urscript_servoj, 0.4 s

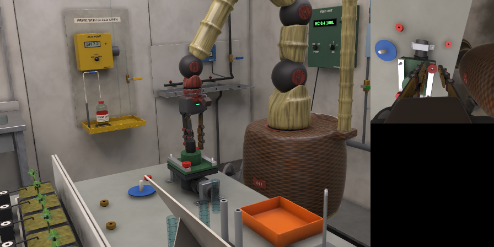R joints 20 -6 37 117 0 32 70, 388 -131 136, -1 0 -100, -100 2 1, 34. Torso joints 269. Camera 1183 867 513, -59 -78 -23, -79 61 -5
servoj([0.3571, -0.1113, 0.6516, 2.0445, 0.0051, 0.5614, 1.2245])
rq_move(189)
set_torso([0.269])

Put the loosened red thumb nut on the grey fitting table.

servoj([0.3536, -0.1116, 0.6517, 2.0455, 0.0010, 0.5596, 1.5840])
rq_move(214)
